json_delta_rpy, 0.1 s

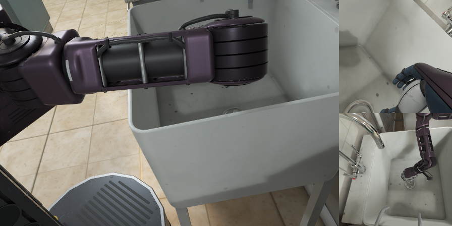R 509 -286 153, 11 -6 -99, 84 -53 12, 50, tips 13 8 104, 18 70 105, 4 71 105, -11 71 102, -23 73 91. Camera -40 -573 642, 49 53 -69, 61 -77 -16

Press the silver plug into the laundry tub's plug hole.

{"done": true}
